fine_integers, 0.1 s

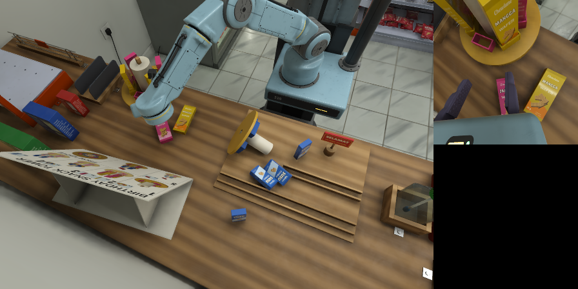R 496 -405 940, -49 -48 -72, -69 73 -2, 63. Base. Camera 887 39 1604, -42 -25 -87, -40 92 -7
49585,-40505,93968,8842,-22426,3777,6342,0,0,0

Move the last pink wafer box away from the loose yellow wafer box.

49735,-38953,92422,9199,-23005,3514,6341,0,15,0
